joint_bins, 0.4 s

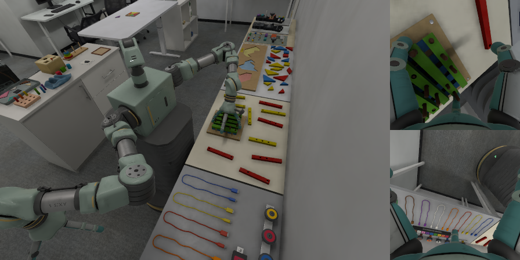R joints 105 24 66 111 26 126 -94, 165 -587 197, 0 0 -100, 0 100 0, 142, tips 0 -108 127, 96 55 129, -96 55 129. L joints 104 63 -109 130 -98 64 -36, 388 180 60, 7 -46 -88, 14 -87 47, 142, tips 0 80 146, 80 -41 142, -81 -41 141. Torso joints 249. Base. Camera 621 -488 838, -36 55 -75, 87 49 -5

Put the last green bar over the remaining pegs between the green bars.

128 128 128 128 128 128 128 255 128 128 128 128 128 128 128 128 128 128 127 128 128 127 127 130 255 128 143 120 144 121 119 113 121 120 128 128 128 128
